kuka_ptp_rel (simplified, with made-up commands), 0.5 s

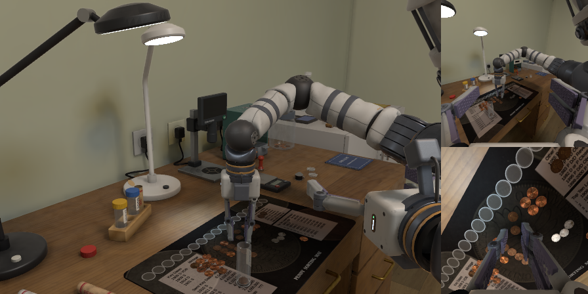R joints 146 57 54 109 102 76 148, 415 -283 21, 0 0 -100, -98 20 0, 26. L joints 144 67 68 115 7 -51 94, 354 75 278, -12 -99 -7, -99 12 2, 120. Torso joints 359. Camera 641 505 474, -21 -93 -29, -97 22 0

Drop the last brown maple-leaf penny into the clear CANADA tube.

R: PTP_REL {A1 0.01, A2 -0.03, A3 0.00, A4 -0.03, A5 0.04, A6 -0.01, A7 0.22}
R: GRIP(13.1)
